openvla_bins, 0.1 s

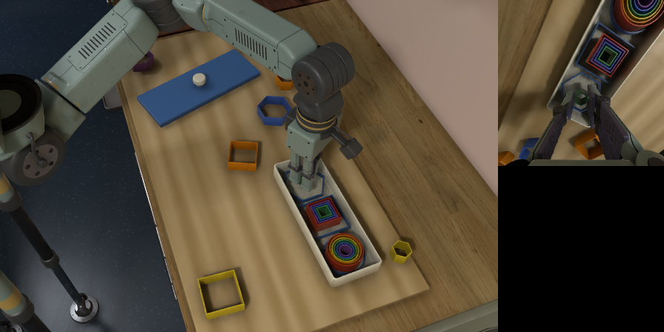R 105 12 945, -1 60 80, -63 62 -47, 22. Base. Camera 1727, 1 -60 -80

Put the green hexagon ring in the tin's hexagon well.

128 129 129 126 128 128 78 128 128 128
